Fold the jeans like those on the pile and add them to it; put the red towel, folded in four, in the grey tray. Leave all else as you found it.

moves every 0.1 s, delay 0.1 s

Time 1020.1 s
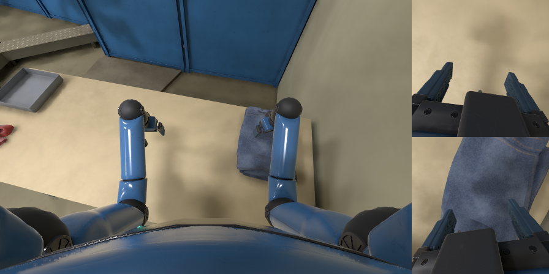C560 R567674361500597525596493528094e559648273 L442677361500597524600500500094e447648272 E500560

R503501505501503501500
R503501505501503500493
R502502505501503500500
R502502505502503501493
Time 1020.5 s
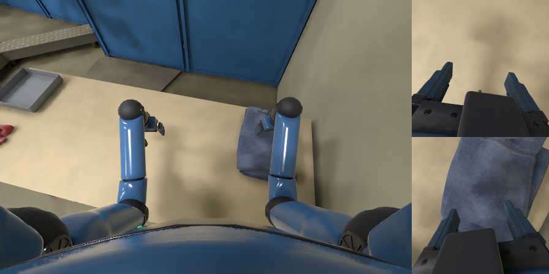C560 R568675363501596526597493524080e559647274 L442677360500597524600500500094e447648272 E500560

R503502505502503501500
R503502504501503500500
R502501505501503500500
R502501505501503500493
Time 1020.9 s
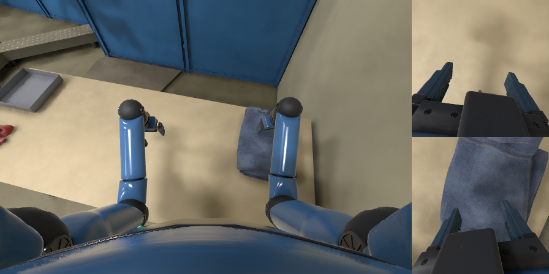C560 R570676366501596529598493519073e560647275 L442677361500597524600500500094e447648272 E500560

R502502505501503500500
R502502505501503501493
R502501505502503501500
R503502504502502500497
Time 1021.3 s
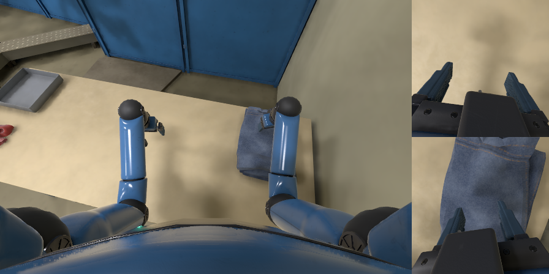C560 R570677368502595530599494515059e560647275 L442677360500597524600500500094e447648272 E500560

R503502504501502500500
R502502505501503501500
R502502505501504501500
R502502505501503500500
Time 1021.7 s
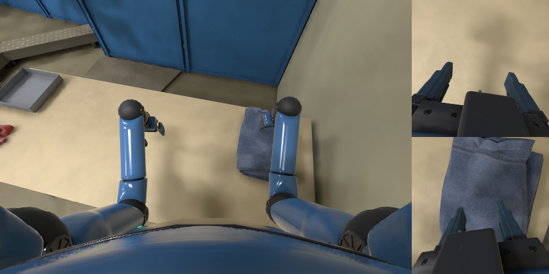C560 R571678370502595532599494511056e560647276 L442677361500597524600500500094e447648272 E500560

R503502505502503500493
R502502504502503500500
R502502504501503500493
R502502504501503501500
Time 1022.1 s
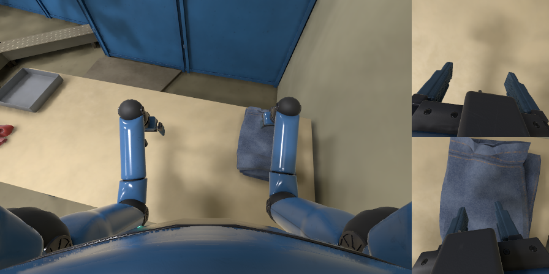C560 R573679372503594534600494506049e560647276 L442677360500597524600500500094e447648272 E500560

R502503504501503501497
R502503504501503500500
R502502505502503500500
R502502505502503501500
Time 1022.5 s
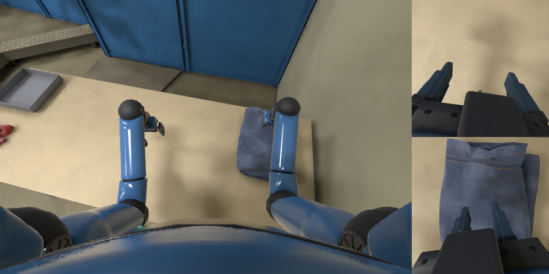C560 R573680374504594535600495501039e560646277 L442677360500597524600500500094e447648272 E500560

R502503504501503501493
R502503504501503500500
R502502504501503500493
R502502505502503501500
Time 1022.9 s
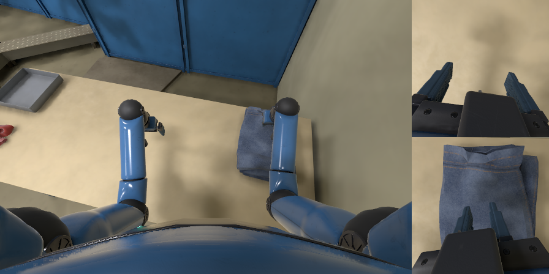C560 R574682376505593536600496496032e560646278 L442677361500597524600500500094e447648272 E500560

R502503505502503501496
R502503504501503500500
R502502504501503500500
R502502505502503500493
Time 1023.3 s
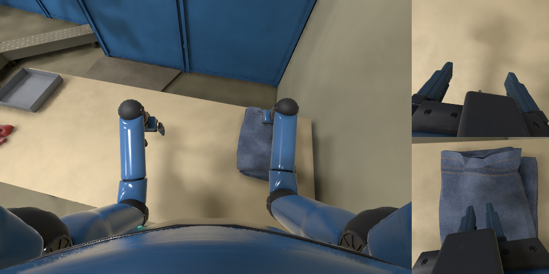C560 R575683379506592538600497491021e560646279 L442677361500597524600500500094e447648272 E500560

R502503504502504500500
R502503504501504501495
R502503504501503501500
R502503504501503501500
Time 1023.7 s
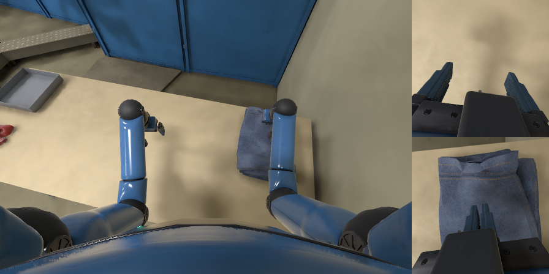C560 R576684380508592540599498486007e561646279 L442677361500597524600500500094e447648272 E500560

R502504504501503500500
R502503504502503500500
R501503504502503501500
R501503504501503501497
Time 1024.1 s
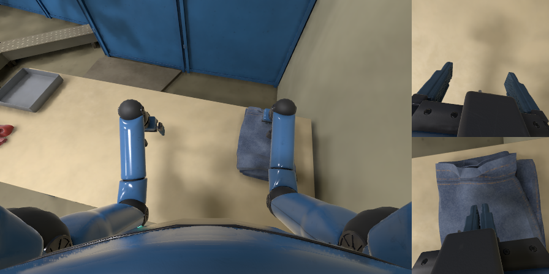C560 R577686382509591541598499481007e561645280 L442677360500597524600500500094e447648272 E500560

R501504503501502500500
R501504503501501500500
R501504503501501500500
R501504504
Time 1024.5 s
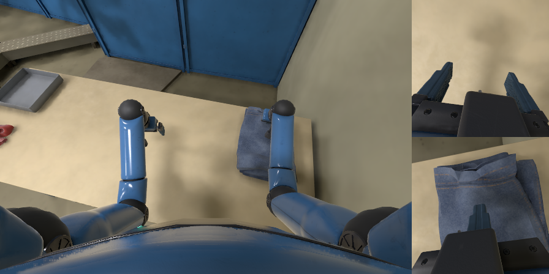C560 R577688384509590542598500478000e561645281 L442677361500597524600500500094e447648272 E500560

R501504504
R501503504501501500500
R502504503
R501504503
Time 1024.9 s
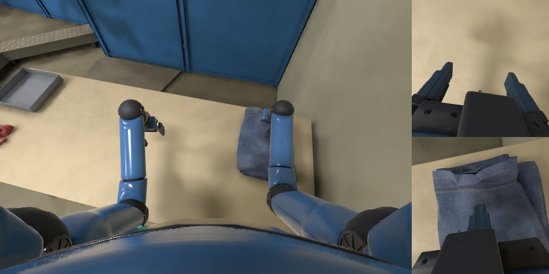C560 R578690386510590543597500477000e561645282 L442677360500597524600500500094e447648272 E500560

R501504503
R501505502501500500500
R501505502
R500505502
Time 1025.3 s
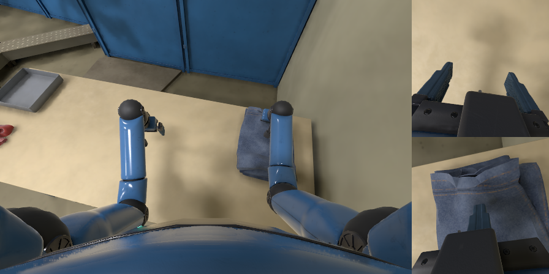C560 R578692387510589544597500477000e561644282 L442677360500597524600500500094e447648272 E500560

R500504502
R501504502
R501504503501500499500
R501505503
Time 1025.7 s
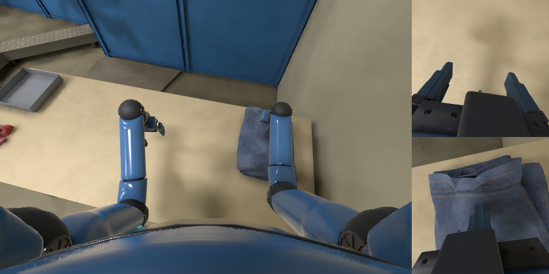C560 R579694388510589544597500477000e561644283 L442677361500597524600500500094e447648272 E500560

R500505502
R501504503
R501504503501500500500
R501503503
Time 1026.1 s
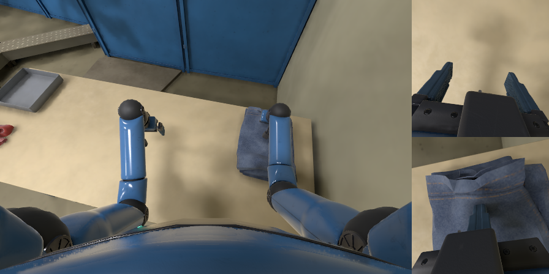C560 R579696390511589545597500477000e561644284 L442677361500597524600500500094e447648272 E500560

R500504503
R501504504
R501504503501500500500
R501504503
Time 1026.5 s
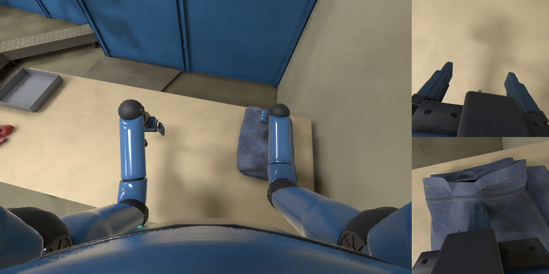C560 R579698391511588545597500477000e561643285 L442677361500597524600500500094e447648272 E500560

R501504504
R501503505
R501502506501500500500
R502502507
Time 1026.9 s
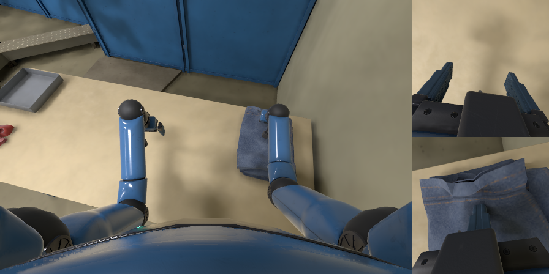C560 R580699393511588546597500477000e562642287 L442677361500597524600500500094e447648272 E500560

R502502507
R502502507
R502503507501500499500
R502503508
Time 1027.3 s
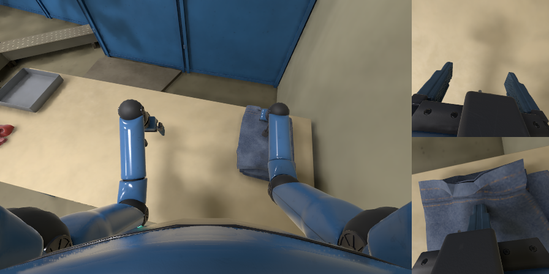C560 R580699395511588547597500477000e562642289 L442677361500597524600500500094e447648272 E500560

R501502508501500500500
R502502508
R502503508
R502504509501500500500
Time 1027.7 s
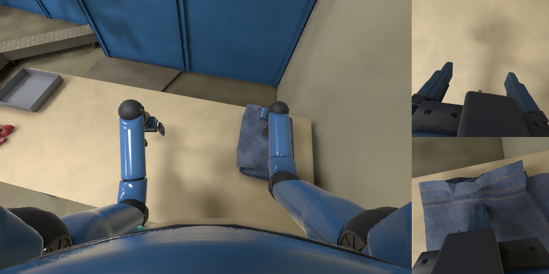C560 R581699398511587547597500477000e563640292 L442677361500597524600500500094e447648272 E500560

R501503509
R501503508
R501503508
R502504508501500500500
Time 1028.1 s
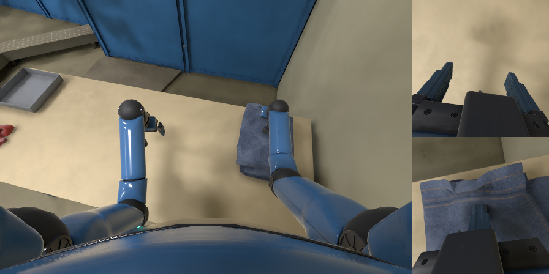C560 R581699400511587548597500477000e563639294 L442677361500597524600500500094e447648272 E500560

R502504508
R500501501500500500500
R500503499
hold
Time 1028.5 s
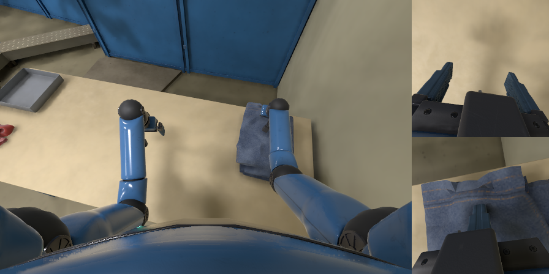C560 R582699401512587548597500477000e563639295 L442677361500597524600500500094e447648272 E500560

R500503501
hold
hold
R500504501
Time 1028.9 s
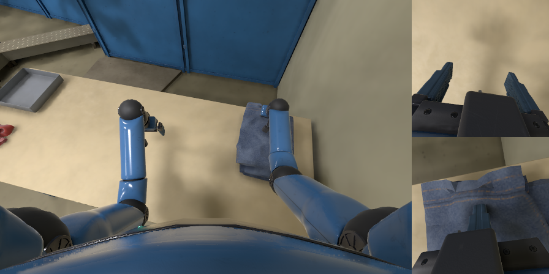C560 R582699401512587548597500477000e563639295 L442677361500597524600500500094e447648272 E500560

R500504500
R499504498
R499504496
R499504495500500500500
R498504494
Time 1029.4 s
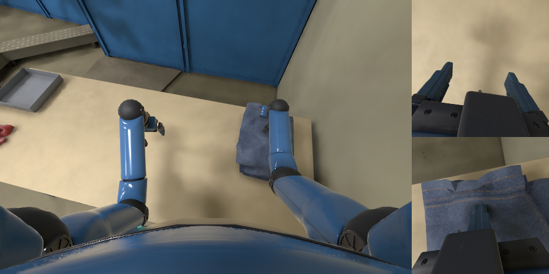C560 R581699400512587549597500477000e563639293 L442677361500597524600500500094e447648272 E500560

R498504493
R498504492
R498503492
R498503492
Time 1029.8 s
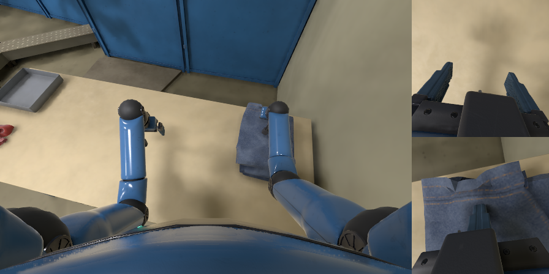C560 R581699398512586549597500477000e562641290 L442677361500597524600500500094e447648272 E500560

R498503492
R498502493
R499501494
R499501494
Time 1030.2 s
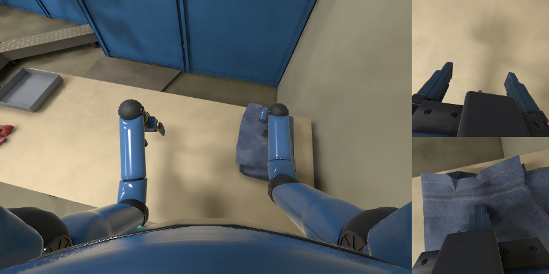C560 R580700395512587549597500477000e562642287 L442677361500597524600500500094e447648272 E500560

R499502495
hold
hold
hold
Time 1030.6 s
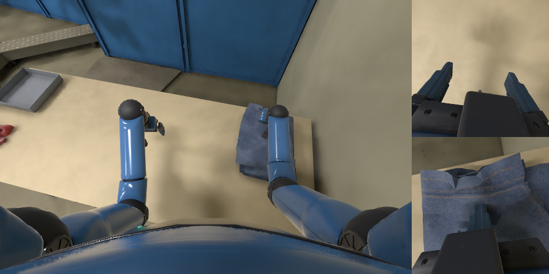C560 R580700394512587549597500477000e562643286 L442677361500597524600500500094e447648272 E500560

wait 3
R500501500
R500501501
R501501503
R501501505
R502500507499500500500
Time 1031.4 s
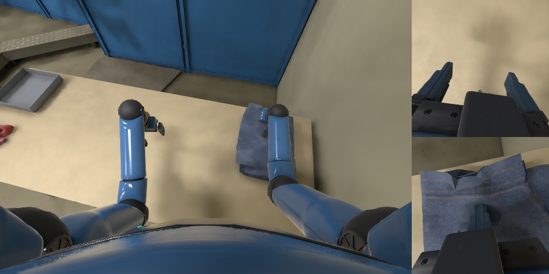C560 R580700395512587548597500477000e562642288 L442677361500597524600500500094e447648272 E500560

R502500507
R502500508
R502501507
R502501505
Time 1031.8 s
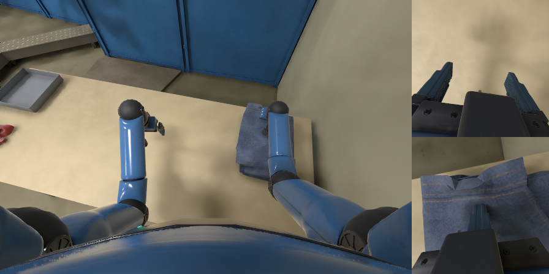C560 R581700398512587547597500477000e563640292 L442677361500597524600500500094e447648272 E500560

R501500505500500500500
hold
hold
hold
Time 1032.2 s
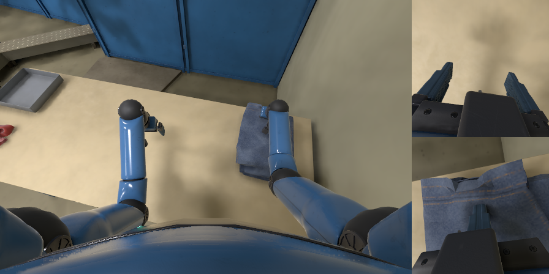C560 R581700399512587547597500477000e563639293 L442677361500597524600500500094e447648272 E500560

hold
R501493501
R501483502
R501475502500500501500
R500472500499500501500
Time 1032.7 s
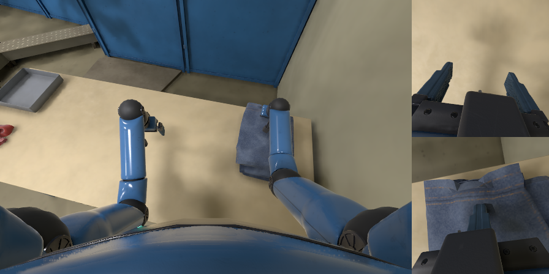C560 R581695399511587547597500477000e563640292 L442677360500597524600500500094e447648272 E500560

R500480497497500501500
R499490495496500501500
R499496491495500501500
R498498486494500501500
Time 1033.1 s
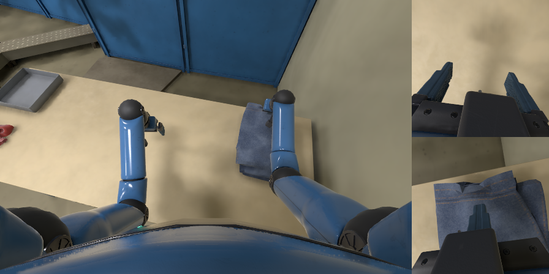C560 R581687398510590543597500477000e563639293 L442677361500597524600500500094e447648272 E500560

R498498479493500502500
R497499474493500502500
R496499468493500502500
R496499464493500501500
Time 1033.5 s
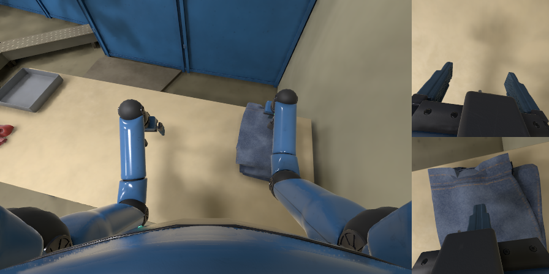C560 R580687388508594534597500477000e563642288 L442677360500597524600500500094e447648271 E500560

R495499459494500501500
R495500454494500502500
R494501449493500502500
R494500446493500502500
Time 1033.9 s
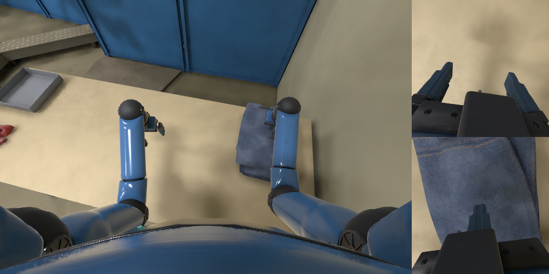C560 R578686369505597525597501477000e561647275 L442677360500597524600500500094e447648272 E500560

R494500447493500501500
R494500450494500501500
R495501458495500501500
R496501468496500501500
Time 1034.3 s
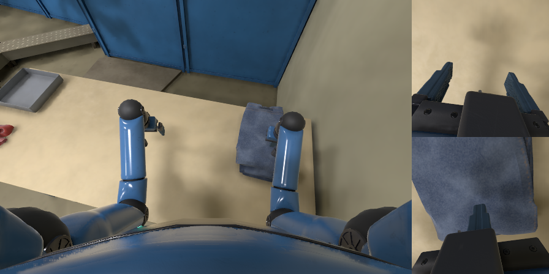C560 R575686349504598517597500477000e559650263 L442677361500597524600500500094e447648272 E500560

R498501482
R499500494
hold
hold
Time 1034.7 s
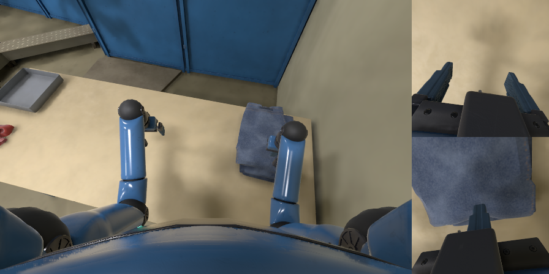C560 R574687340503599514597500477000e558651257 L442677361500597524600500500094e447648272 E500560

R500503499
R499506497499500500500
R498510495
R497512495499500500500
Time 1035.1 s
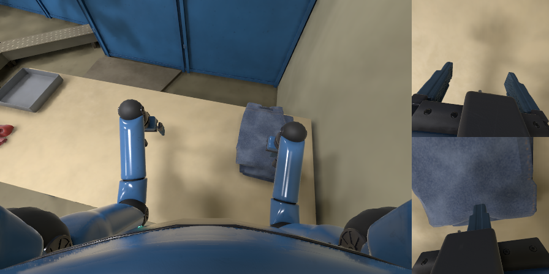C560 R574688339503599513597500477000e558651256 L442677360500597524600500500094e447648272 E500560

R496514494498500500500
R496515493
R497514493499500501500
R497512494499500501500
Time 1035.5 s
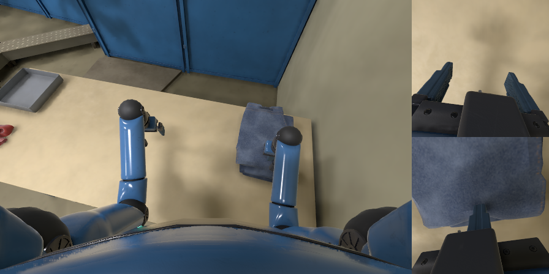C560 R572695336503599511597500477000e557651252 L442677360500597524600500500094e447648272 E500560

R498510495499500500500
R498508496499500500500
R499504498
hold
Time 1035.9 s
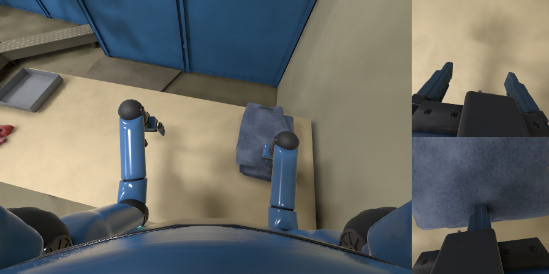C560 R572699335502600510597500477000e557651251 L442677361500597524600500500094e447648272 E500560

hold
R500500500
R500501500
R500502500
R500502500
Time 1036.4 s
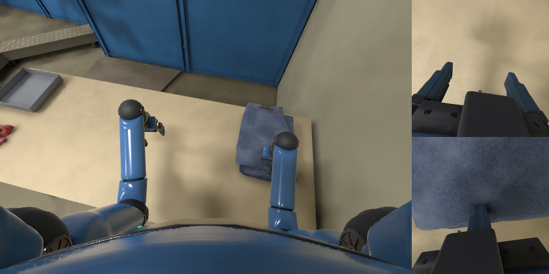C560 R572699335502600510597500477000e557651251 L442677361500597524600500500094e447648272 E500560

R500502500
R500502500
R500502500
R500502500
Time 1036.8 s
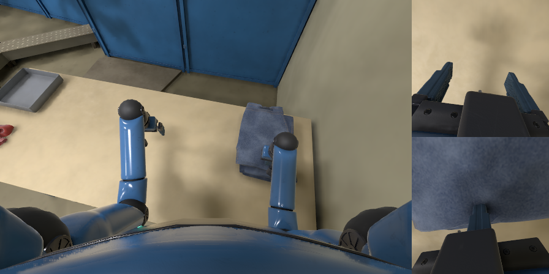C560 R572700335502600510597500477000e557651251 L442677361500597524600500500094e447648272 E500560

hold
R500501500
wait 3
R500501498
R500502496
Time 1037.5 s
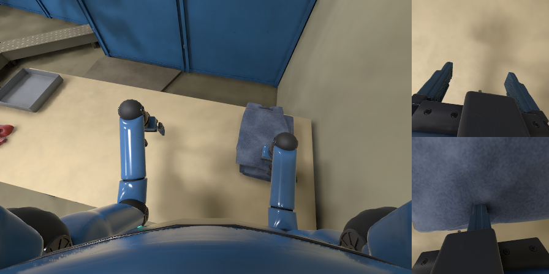C560 R572700335502600510597500477000e557651251 L442677361500597524600500500094e447648272 E500560

R501502495
R501501495
R501501495
R501502495
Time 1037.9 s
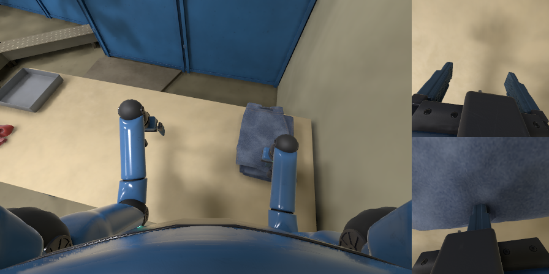C560 R572701333502600510597500477000e556651249 L442677361500597524600500500094e447648272 E500560

R500502495
R500501496
R501501496
R501502495
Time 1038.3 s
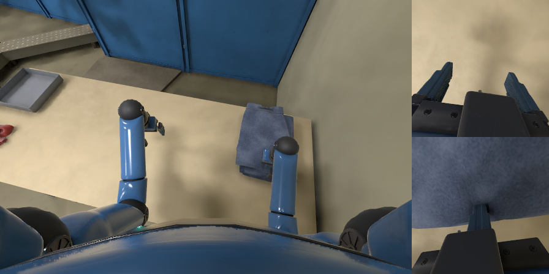C560 R572701331502599510597500477000e556651248 L442677361500597524600500500094e447648272 E500560

R501502495
R500501495
hold
hold
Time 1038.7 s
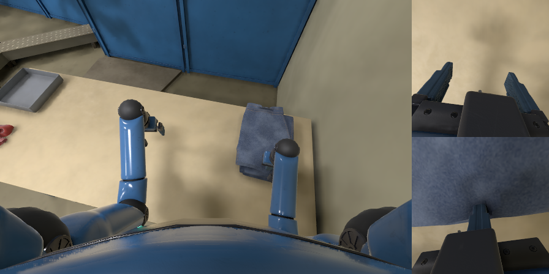C560 R572702329502600510597500477000e556651245 L442677361500597524600500500094e447648272 E500560

hold
R500501500
R501502500
R501503500
R500504500
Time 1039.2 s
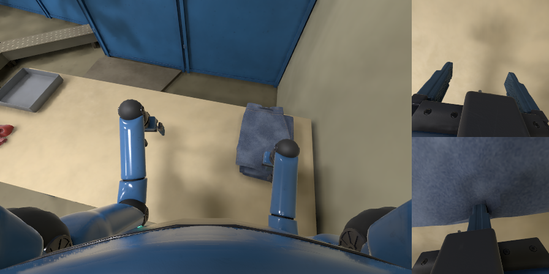C560 R572702329502600510597500477000e556651246 L442677361500597524600500500094e447648272 E500560

hold
R500503500
hold
R500503500
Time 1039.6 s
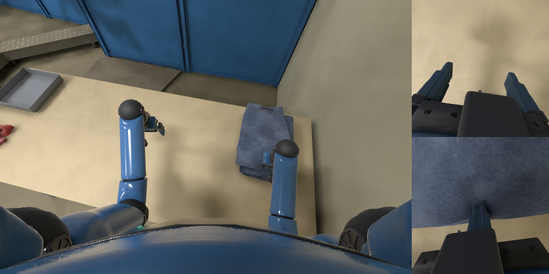C560 R572703330502599510597500477000e556651246 L442677361500597524600500500094e447648272 E500560

hold
R500504500
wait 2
R501503499
R501504498
R501504497
R501504496
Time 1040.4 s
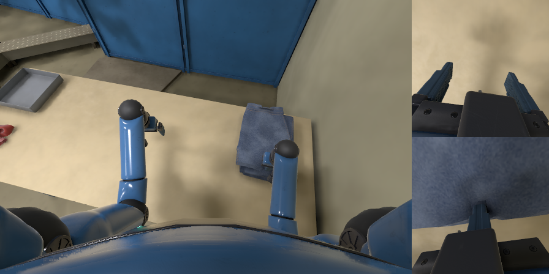C560 R573703329502599510597500477000e556651245 L442677361500597524600500500094e447648272 E500560

R501504495
R501504495
R501505494
R502504494
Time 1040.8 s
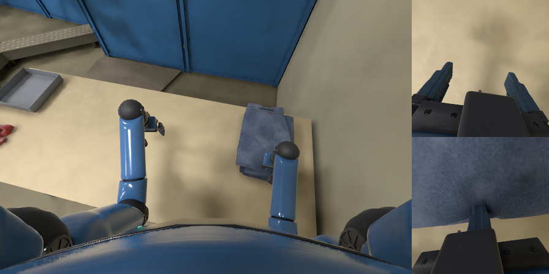C560 R573703328502599511597500477000e555651244 L442677361500597524600500500094e447648272 E500560

R502504494
R501505494
R501505494
R502504494
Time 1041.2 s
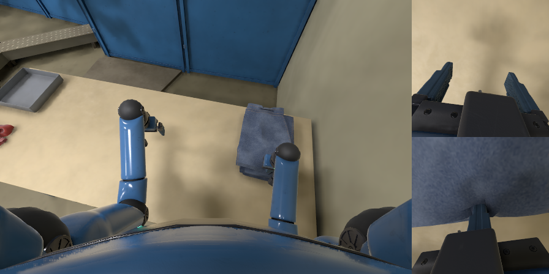C560 R573704327502599511597500477000e555651243 L442677361500597524600500500094e447648272 E500560

R502504494
hold
hold
hold
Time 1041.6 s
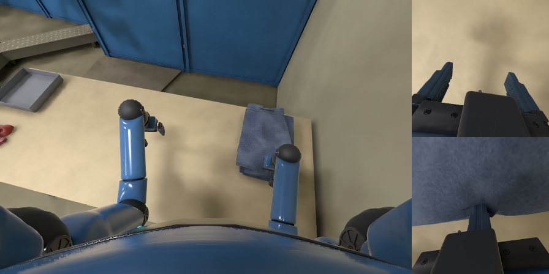C560 R573704326502599511597500477000e555651242 L442677361500597524600500500094e447648272 E500560

hold
R501495497
R501484498
R500475500500500499500
R500470503501499499519
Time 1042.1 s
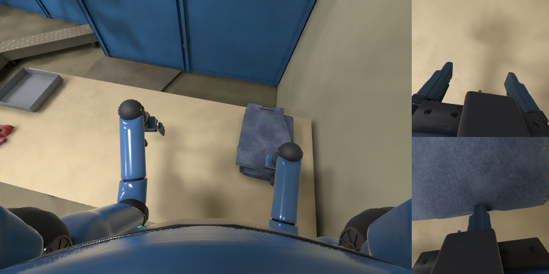C560 R573699325502599510597500477000e555651242 L442677360500597524600500500094e447648272 E500560

R500470509502496499500
R502471517503493500535
R504474528503491500500
R506477538503491499535
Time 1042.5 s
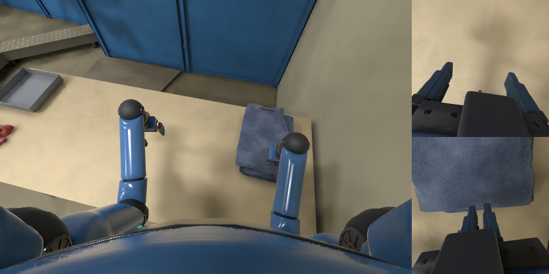C560 R574685333502599515599500486028e557651250 L442677361500597524600500500094e447648272 E500560

R506482543503491499500
R507487543503492500514
R506492538503494500500
R505495530503496500500
